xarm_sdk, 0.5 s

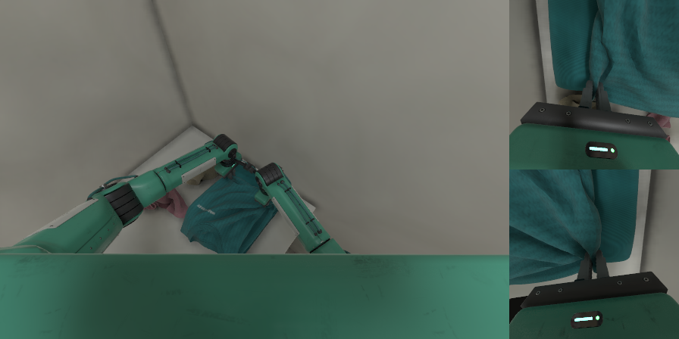R 492 -52 905, 4 -3 -100, 79 -61 5, 9. L 613 101 902, 3 -3 -100, -78 62 -4, 8. Base. Head 0 57. Camera 126 1 1717, 54 0 -84, 0 -100 0
right.set_servo_cartesian([492.3, -52.5, 905.1, 177.3, 0.0, 52.2])
right.set_gripper_position(68)
left.set_servo_cartesian([612.6, 101.4, 902.3, -177.6, 0.0, -128.3])
left.set_gripper_position(62)
base.move(0.0, 0.0, 0.0)
head.move(0.1, 57.4)

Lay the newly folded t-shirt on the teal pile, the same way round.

right.set_servo_cartesian([496.4, -68.3, 927.2, 170.4, 0.2, 51.8])
right.set_gripper_position(46)
left.set_servo_cartesian([627.4, 94.5, 923.9, -170.4, 0.0, -128.3])
left.set_gripper_position(50)
